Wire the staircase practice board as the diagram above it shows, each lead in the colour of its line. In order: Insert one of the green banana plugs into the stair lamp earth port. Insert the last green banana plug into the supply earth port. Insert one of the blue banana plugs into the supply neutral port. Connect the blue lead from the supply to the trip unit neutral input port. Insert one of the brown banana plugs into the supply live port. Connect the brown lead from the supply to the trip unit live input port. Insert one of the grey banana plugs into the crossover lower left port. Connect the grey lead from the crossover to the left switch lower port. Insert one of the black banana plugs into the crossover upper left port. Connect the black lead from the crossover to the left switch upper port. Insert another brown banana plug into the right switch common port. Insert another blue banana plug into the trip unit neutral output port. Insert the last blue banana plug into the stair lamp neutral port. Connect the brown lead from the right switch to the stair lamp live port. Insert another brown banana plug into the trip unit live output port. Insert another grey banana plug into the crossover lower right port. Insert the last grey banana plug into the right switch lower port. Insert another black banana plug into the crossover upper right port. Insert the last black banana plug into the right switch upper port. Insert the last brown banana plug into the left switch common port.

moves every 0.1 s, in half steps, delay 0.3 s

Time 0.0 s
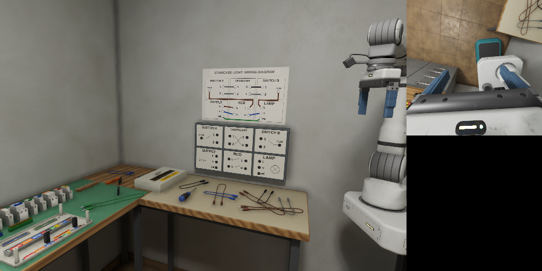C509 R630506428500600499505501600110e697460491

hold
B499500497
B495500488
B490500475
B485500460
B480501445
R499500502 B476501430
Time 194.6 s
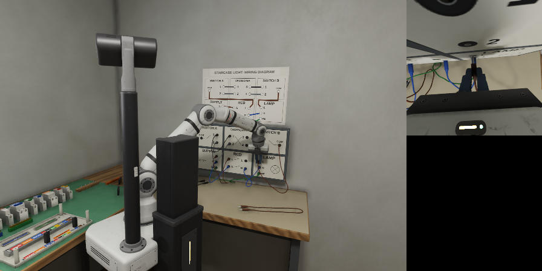C509 R585591600514592536593500464010e501516529

R510500522
R512500526
R512500527
hold
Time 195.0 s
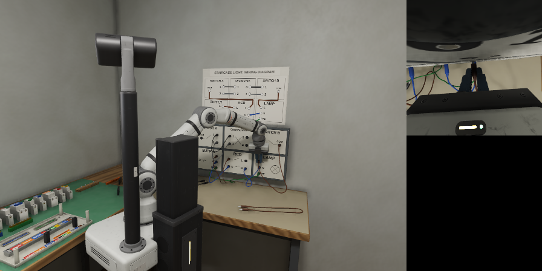C509 R586591602513593535593501464010e503519531

hold
R505500509
R502500501506500496513
R501500498
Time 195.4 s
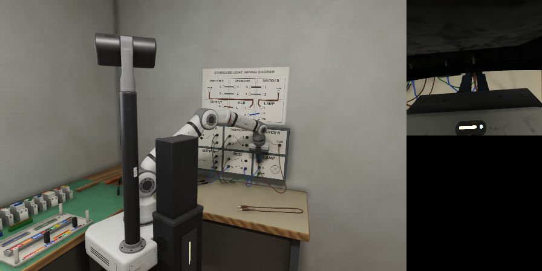C509 R587591603513593534593501464010e504521532

hold
hold
hold
hold
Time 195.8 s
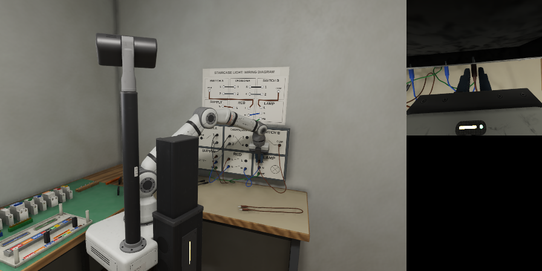C509 R587591603514592536593500464022e503519531

R497492497500500500509
R495486491498498499500
R489482475496490498500
R482482458494480499500
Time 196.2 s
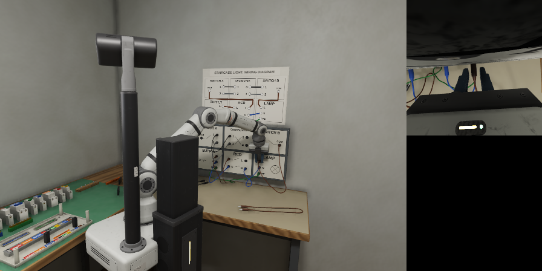C509 R587591603514592537593500464023e503519531

R473490439489464499500
R465504424484448497500
R459516413484436497500
R455522406485430500500
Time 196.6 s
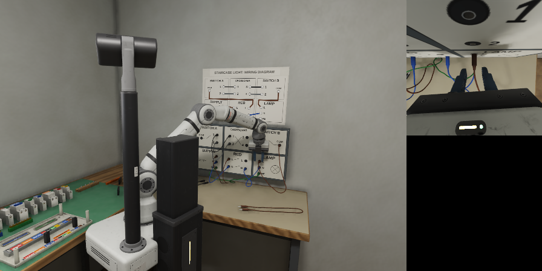C509 R584587596511593535597498475032e501515528

R456526405486428502500
R456526405488426503500
R455528406491426505500
R456530409495426506500
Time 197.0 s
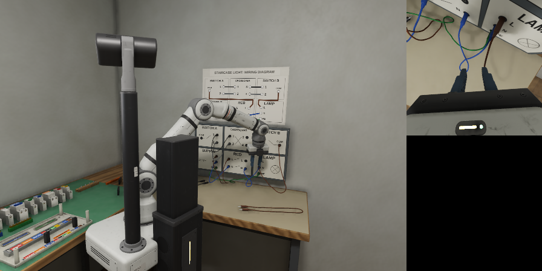C509 R575591577498597526597496523032e498509520

R460532415498426510500
R461536418499426511500
R463544423503426512500
R464550430505428513500
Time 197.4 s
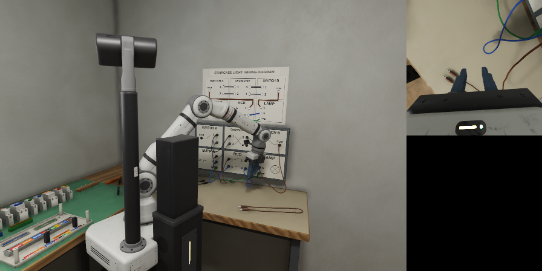C509 R566598557483597515570501571032e496505514

R471562444507438514500
R476570460506450511500
R486570478505466509500
R493560490504480506500
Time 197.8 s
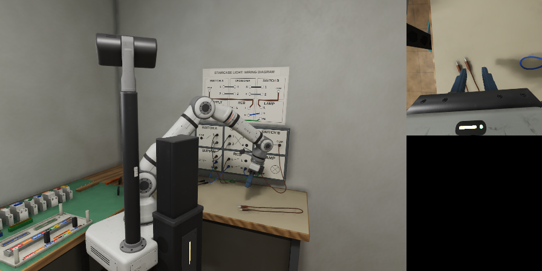C509 R558608540469595505523503597032e499506510

R497542497501490503500
R498524499
R498510499
hold
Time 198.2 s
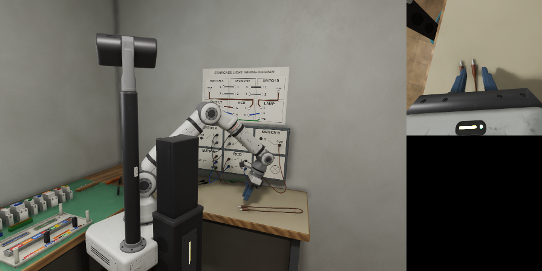C509 R555622536462592500500500600032e506512511

hold
hold
R502504501
R502512501
R502520501
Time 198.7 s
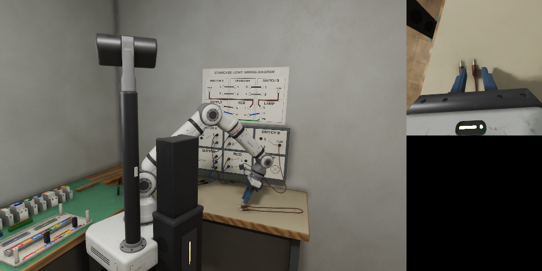C509 R555624536462593500499500600032e507514511

R503524499500498500500
R503524499
R500524500
R500518500
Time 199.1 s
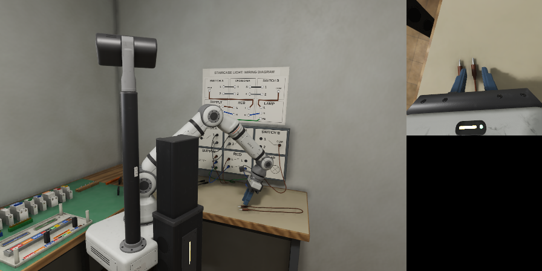C509 R556628536462593500499500600032e508515512

R500510500
R500504500
hold
R500500500500500500468
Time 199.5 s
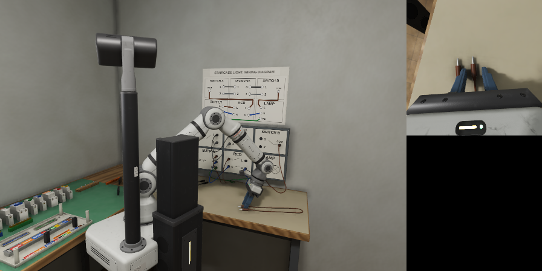C509 R556632536462593499499500600032e510518513

hold
hold
hold
hold
hold
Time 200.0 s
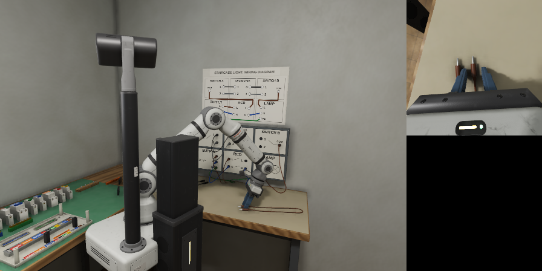C509 R556632536462593499499500600026e511518513

hold
hold
R499494502
R499484502
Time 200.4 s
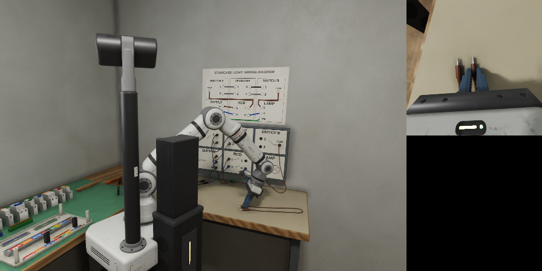C509 R556632536462593499499500600010e511518513

R500468509500506500500
R503454521502514501500
R506444545503526499500
R510440569503540499500
R513438592502554501500
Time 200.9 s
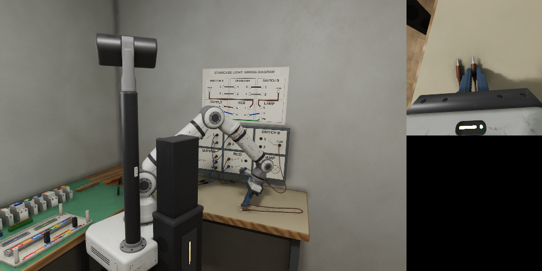C509 R556629537462593500500500600010e509516512

R512442603504562502500
R506454602506566501500
R496466593504568500500
R484484581503570497500
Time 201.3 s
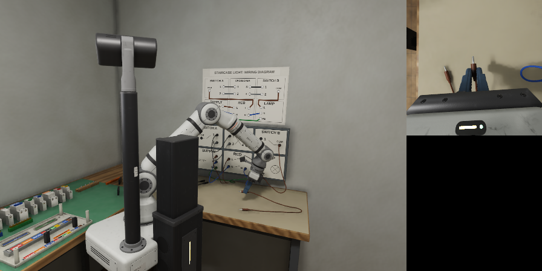C509 R558616551464593512529499596010e505513514

R473498571504570495500
R464506563507572494500
R466508559507572494500
R477498555507570499500
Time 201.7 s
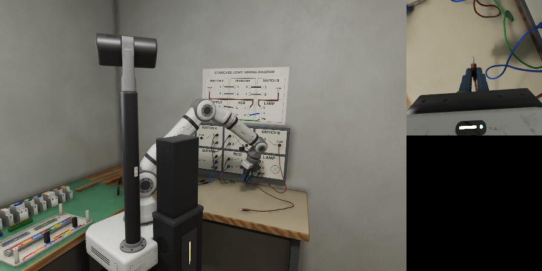C509 R557609571476592531572496569010e498508517

R493482554505566503500
R518458548501564507500
R538440546498560510500
R550436545495552511500
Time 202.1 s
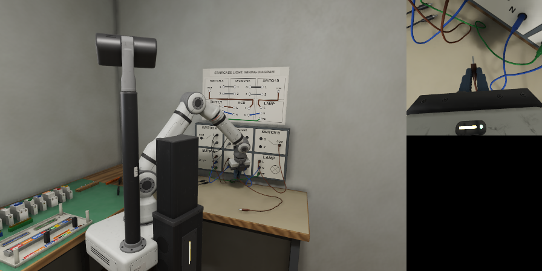C509 R550609585498591542597492522010e488501519

R552444544494542508500
R542464542496530505500
R529484538498518504500
R515498529
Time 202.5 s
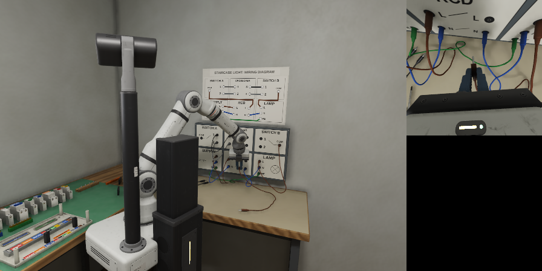C509 R557598595511591539597498478010e485501522

R509502518
R504502506
hold
hold
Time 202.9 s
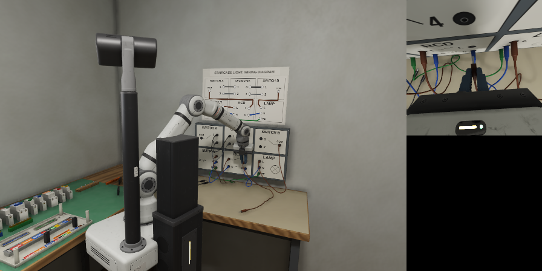C509 R564593603514593535593500463010e488505528

R502500505
R502500510
R504500515
R506500516503500499500
R508502517
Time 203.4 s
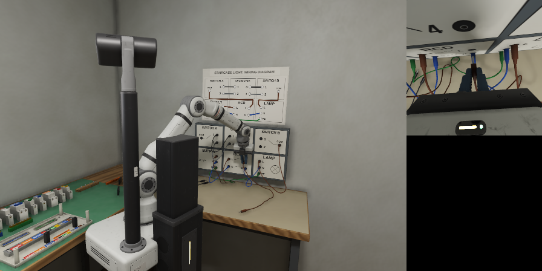C509 R564594604514593535593500463010e489506529

R507500519
R507500519
R509500519
R509500519
